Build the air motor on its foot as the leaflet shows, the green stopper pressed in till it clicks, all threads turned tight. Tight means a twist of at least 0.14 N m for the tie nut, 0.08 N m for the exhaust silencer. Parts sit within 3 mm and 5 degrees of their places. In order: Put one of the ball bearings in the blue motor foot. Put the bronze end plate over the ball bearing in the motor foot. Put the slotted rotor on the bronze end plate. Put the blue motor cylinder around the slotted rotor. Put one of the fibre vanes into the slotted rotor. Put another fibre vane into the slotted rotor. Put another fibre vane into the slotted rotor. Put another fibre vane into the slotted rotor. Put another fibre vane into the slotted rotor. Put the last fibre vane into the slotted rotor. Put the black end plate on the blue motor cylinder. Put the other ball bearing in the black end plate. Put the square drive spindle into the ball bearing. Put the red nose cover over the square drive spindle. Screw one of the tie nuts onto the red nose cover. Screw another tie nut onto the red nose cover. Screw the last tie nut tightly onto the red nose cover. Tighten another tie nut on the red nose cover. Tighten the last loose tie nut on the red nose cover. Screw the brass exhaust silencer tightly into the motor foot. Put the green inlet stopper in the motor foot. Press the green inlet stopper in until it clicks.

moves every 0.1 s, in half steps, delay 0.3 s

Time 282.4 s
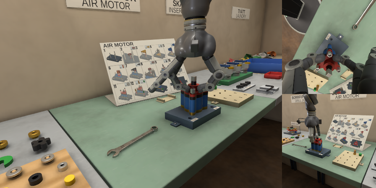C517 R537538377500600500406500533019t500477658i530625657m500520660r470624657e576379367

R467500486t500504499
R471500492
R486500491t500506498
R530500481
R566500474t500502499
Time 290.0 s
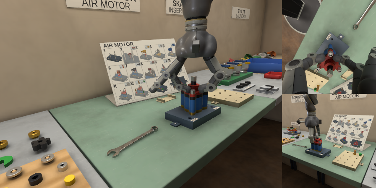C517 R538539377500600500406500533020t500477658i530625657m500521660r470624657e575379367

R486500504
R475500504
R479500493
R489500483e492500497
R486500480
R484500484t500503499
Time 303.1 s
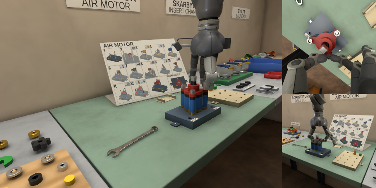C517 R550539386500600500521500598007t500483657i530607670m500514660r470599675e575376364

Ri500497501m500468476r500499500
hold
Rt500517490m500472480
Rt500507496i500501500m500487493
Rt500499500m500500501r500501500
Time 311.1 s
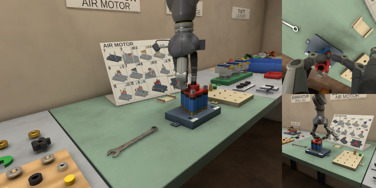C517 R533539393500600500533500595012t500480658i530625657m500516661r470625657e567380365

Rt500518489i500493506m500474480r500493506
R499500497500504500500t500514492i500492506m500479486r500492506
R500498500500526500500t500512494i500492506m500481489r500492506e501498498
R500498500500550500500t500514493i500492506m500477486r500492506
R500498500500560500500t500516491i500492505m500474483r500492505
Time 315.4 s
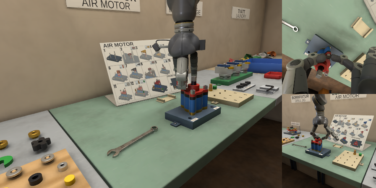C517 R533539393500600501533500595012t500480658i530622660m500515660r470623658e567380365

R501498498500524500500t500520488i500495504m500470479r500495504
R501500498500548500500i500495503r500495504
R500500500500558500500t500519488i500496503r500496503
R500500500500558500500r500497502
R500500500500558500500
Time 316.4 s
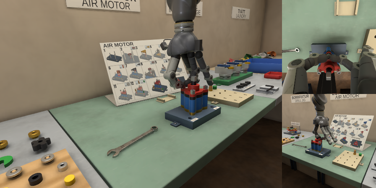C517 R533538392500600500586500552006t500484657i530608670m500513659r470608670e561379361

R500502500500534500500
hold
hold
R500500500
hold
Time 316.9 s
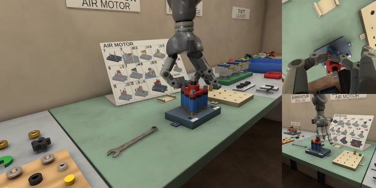C517 R533538393500600501599500512007t500483657i530608670m500514660r470606672e556379358

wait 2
Rt500516490i500499500m500473480
Rt500507496m500487493
Rt500499500i500501499m500500501r500501500
Rt500498500m500502500
Rt500496500m500503500
Rt500495500i500505497m500504499r500500501
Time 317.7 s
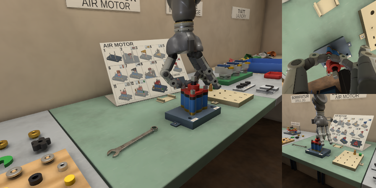C517 R533538393500600501599500512007t500483657i530603673m500514660r470606672e556379358

Rt500494500i500511493m500506499r500508495
Rt500497501i500509494r500510493
Ri500513491m500502500r500513490
Ri500508494r500507494
R500498500r500505496
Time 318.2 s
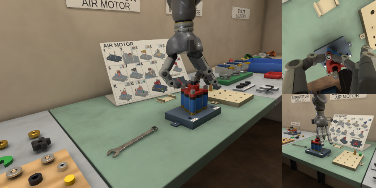C517 R533538393500600501599500512019t500477657i530609670m500519660r470608670e556379358

R505484504500496500500i500505496r500506495
R511468510500492500500i500505495r500506495
R532470535502476501500i500505495r500505496
R559484563503458499500i500505496r500505496
R572500580501446498500i500505496r500505496
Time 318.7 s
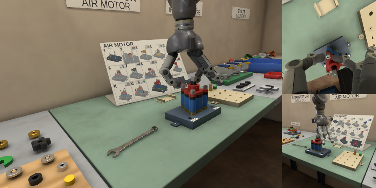C517 R534536393500600501599500514020t500477658i530620662m500521660r470616665e557378357

R573510583501438498500t500499500m500501500r500505495
R570514578503434499500i500504497r500505496
R567516574503434497500r500505496
R565522574503436497500e567534545
R565524576503436497500m500501500r500502498e571540544
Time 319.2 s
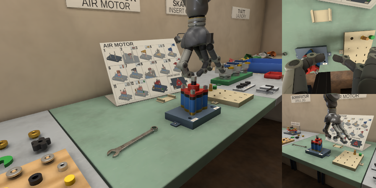C517 R551534412500600502582498557021t500476658i530623658m500521660r470621661e572378365

R569528575503438497500
R569532575503444497500
R557532562501456498500
R537530545501470498500
R521518524503486499500
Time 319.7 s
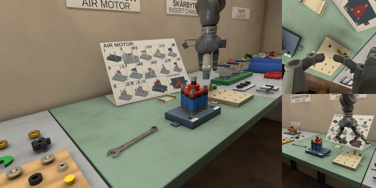C517 R569541432501600505534495594023t500476658i530624658m500522660r470624657e591389377

hold
hold
hold
hold
R498520499500498500500
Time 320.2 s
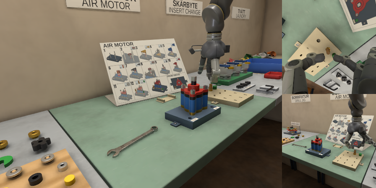C517 R577546441501600505515494599023t500476658i530624658m500522660r470624657e599397383

R497536501498496499500
R497540501
R499532502
R500516500
hold
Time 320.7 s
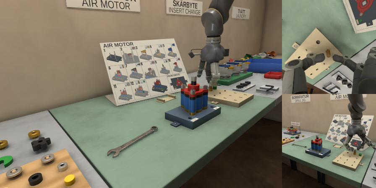C517 R576551441501600505514495599023t500476658i530624658m500522660r470624657e598401384

R500500500
Rt500505500m500496500
Rm500495500
Rt500505500m500495500
Rt500504500m500495500
Rt500503500m500495500
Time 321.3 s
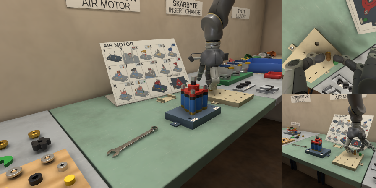C517 R576554441501600505514495599021t500477658i530624658m500521660r470624657e598404386

Rt500500499m500495500
Rt500500498m500497498
Rt500504497i500498502m500492495r500495504
Rt500508495i500494505m500488492r500493506
Rt500509496i500490508m500488493r500492506
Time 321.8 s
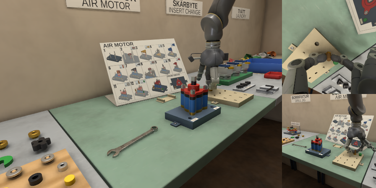C517 R576554441501600505514495599010t500481658i530624658m500515661r470624657e598404386

Rt500510496m500487494r500492506
Ri500492506r500492506
Ri500492505m500486493r500492505
Ri500492505r500492505
Ri500493504r500492505
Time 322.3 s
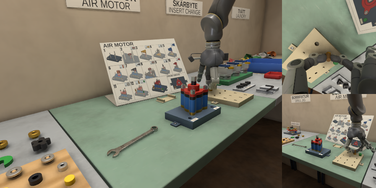C517 R576554441501600505514495599008t500482657i530615665m500513659r470615664e598404386

R500496500i500493504r500492505
R500486500i500493504r500492505
R501474498500498500500
R499462491500492500500
R498452482500486500500
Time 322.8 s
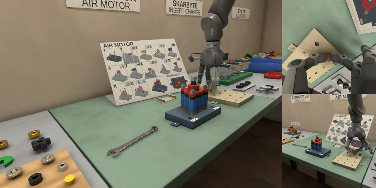C517 R576554441501600505514495599008t500483658i530604672m500514660r470603672e598404386

R491442459498476499500
R483436433497466501500e520434460
R477438416497456501500e520432454
R470444409497448501500e512436453
R463452406496444501500e505442455
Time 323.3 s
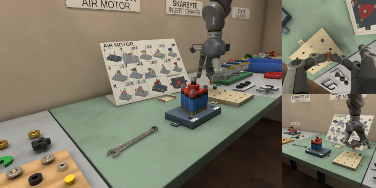C517 R575543436501600505502495600008t500483658i530599675m500514660r470598676e599393381

R457456405496442499500e503450456
R453462405497440501500e499456460
R448468406497438501500e494462462
R442474406497438501500e488470468
R437480408497438501500e484478473
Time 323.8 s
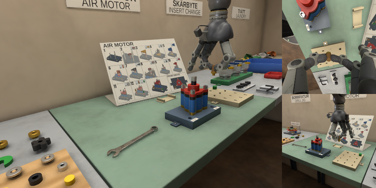C517 R566528412498600504455496589008t500483658i530599675m500514660r470598676e602376367

R432488410499440502500e476486483
R429500414499442502500
R425516419499446502500
R426534426499450502500
R441560445501456503500
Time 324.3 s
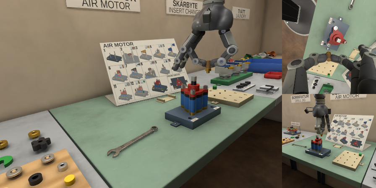C517 R550521386496600502413495549008t500483658i530599675m500514660r470598676e597367359

R458578464502464501500
R477580481500478500500
R493572495500490500500
R502560501e434538507
R502550501e436530495
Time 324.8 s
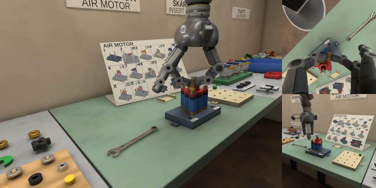C517 R533534369495600500400495506008t500483658i530599675m500514660r470598676e576374363

R500530500502500501500e456516491
hold
hold
hold
hold
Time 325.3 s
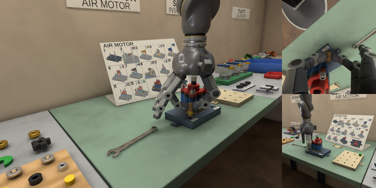C517 R532549368495600500400495501008t500483658i530599675m500514660r470598676e560384365

hold
hold
R500500500
R500504500
R500508500501500496500
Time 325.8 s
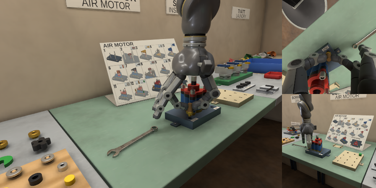C517 R532549368494600500400494501008t500483658i530599675m500514660r470598676e559384364

R500510500
R500512500
R500510500
R500508500
R500506500
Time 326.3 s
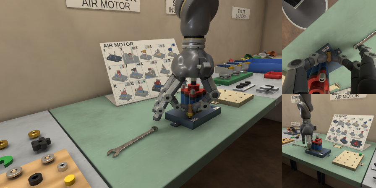C517 R532551368496600501400496501008t500483658i530599675m500514660r470598676e557385364

R500500500
hold
hold
hold
hold
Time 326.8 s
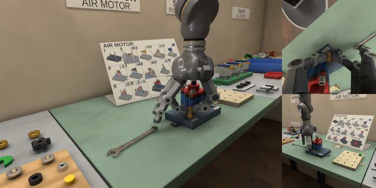C517 R532552368496600501400496501008t500483658i530599675m500514660r470598676e554386363

hold
R500500500500524500500
R500500500500546500500
R498500499500554500500
R498500499500554500500
R500500500500552500500
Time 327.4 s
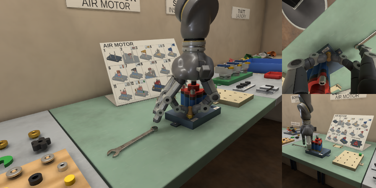C517 R532552368496600501400496508008t500483658i530599675m500514660r470598676e553386362

R500500500500552500500
R498500499500554500500
R498500499500550500500t500506496i500499500m500489494r500500499
R498500499500530500500t500502499m500496498r500500499
Rt500499500i500501500m500501500r500501500
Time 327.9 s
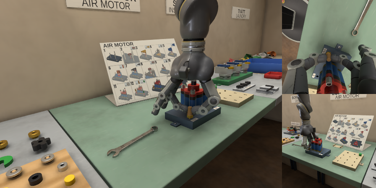C517 R532552368497600503417496556008t500483658i530599675m500514660r470598676e547385357

R500502500496490499500t500498500i500501500m500502500r500501500
R499506502493474495500t500497500m500503500
R502506507495462496500t500496500m500504500
R500506511498456499500t500495500i500512493m500505500r500513493
R496504511500470500500i500518488r500520488
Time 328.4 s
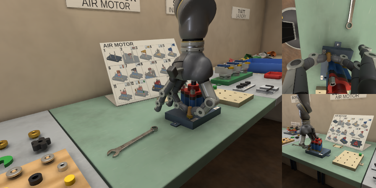C517 R532552368498600502431497573011t500481658i530600675m500515660r470599675e548386358

R492502510t500497500i500517488m500502500r500518488e521508520
R486500497i500511491r500511491e506504508
R482500485i500509493r500509493e486500491
R472500484t500502499i500506495r500505496e482502490
R467500493t500503499i500504497r500505496e491506497
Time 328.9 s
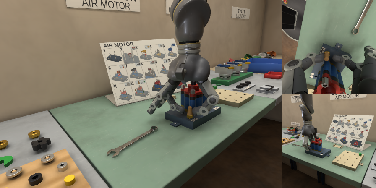C517 R531553370500600500414500551022t500475658i530615665m500521660r470615665e556388366

R470500496t500505498r500504496e492504499
R483500494t500508498i500503497r500503497e487500493
R524500474t500507498i500502498r500504497e474488472
R560500462e458480451
R552498480t500501500r500503497e475486468
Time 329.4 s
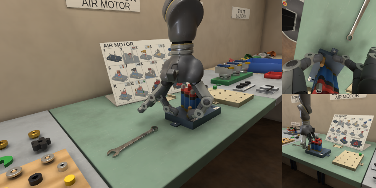C517 R526553367500600500414500552025t500472659i530623659m500521660r470622660e553389365

R525500507t500499501i500503497r500501499e509496503
R507502522e529506527
R500502523498500499500e534506531
R507500528e532506528
R515500531e533504526
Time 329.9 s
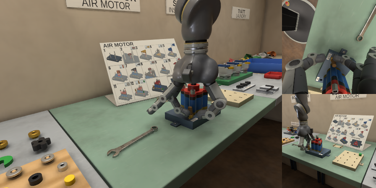C517 R534553363499600500414500552019t500478658i530623659m500521660r470625657e548386359

R507502522m500498500e526506522
R495502513e521508518
R483500511m500498500e516508516
R476500509e509508512
R478500497e492504499
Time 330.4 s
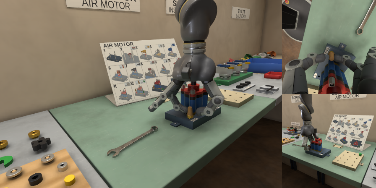C517 R535553369500600499414500551021t500477658i530623659m500522660r470625657e556388365

R478500484m500501500e479500488
R468502482e480502491
R463502491t500503499e489506496
R467500497t500506498e491506497
R483500494t500508497e487500493
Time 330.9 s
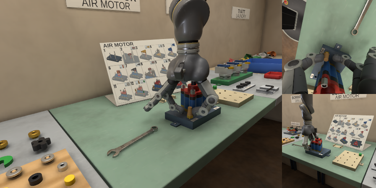C517 R531553369500600499414500552022t500475659i530623659m500520660r470625657e556389367

R525500477t500506498e475488474
R559500464t500501499e456478451
R552498478t500499500m500499500e470484464
R526498505e503496497
R507502522e526504522
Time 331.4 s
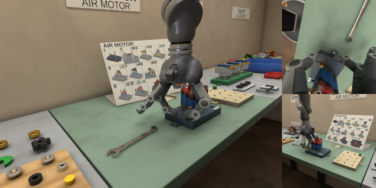C517 R527554365500600499414500552019t500479658i530623659m500521660r470625657e552389364

R500502523e534508531
R505500527m500501500e534506529
R512500532e533504526
R510502525e529506525
R498500516e523508519
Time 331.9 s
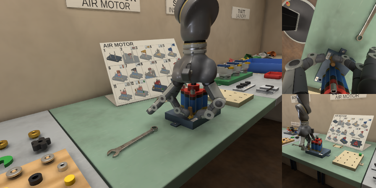C517 R533553364499600499414500551018t500478658i530623659m500519660r470625657e551387362

R483500511e516508514
R476500509e509508512
R477500498e494504500
R478500484e481500489
R470500483e482502492
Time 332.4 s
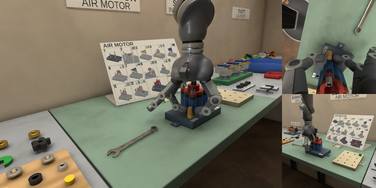C517 R533553370500600499414500552020t500478658i530623659m500521660r470625657e558389367

R463500491e488506498
R467502497t500505499e490506499
R480502495t500507498e487504493
R515500480t500506498e479490480
R553500463t500502499e460478456
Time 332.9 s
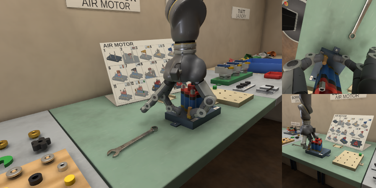C517 R527553367500600499414500552025t500472659i530623659m500521660r470625657e556389367

R556500473t500499500e465484460
R532498500e495492490
R510500518e521502518
R503502522e532506528
R504500525e534508529
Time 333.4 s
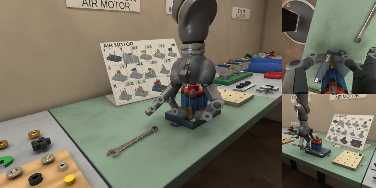C517 R533553362499600499414500552019t500479657i530623659m500521660r470625657e549387360

R510500531e533506526
R511502529m500499500e530506523
R500502517m500497500e525508519
R493498508e517504512
Rm500499500e507500505
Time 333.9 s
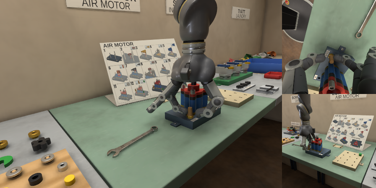C517 R534553367500600500414500551022t500478658i530623659m500523660r470625657e555387365

R499500502
hold
hold
R493502502
R485504507
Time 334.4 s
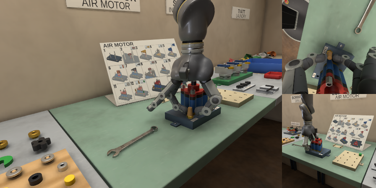C517 R534553370500600499414500552019t500478658i530623659m500520660r470625657e559388368

R478504501
R479502488
R472502484
R463502489
R463500496t500505499
